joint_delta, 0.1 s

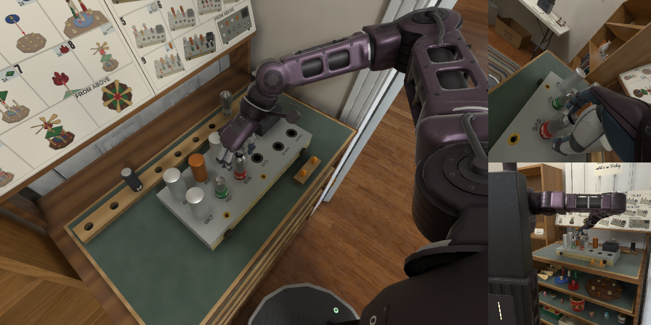R joints 65 93 -81 115 111 -46 -48, 369 -335 131, 0 1 -100, 55 84 1, 53, tips 13 5 104, 20 71 105, 5 71 105, -8 34 50, -19 34 46. Torso joints 696. Base. Camera 255 -15 614, 17 -54 -83, -96 -29 -1

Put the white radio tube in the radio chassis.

R499500500500499500501498t500502501i500500500m501500500r500500501l500500502 B500500500
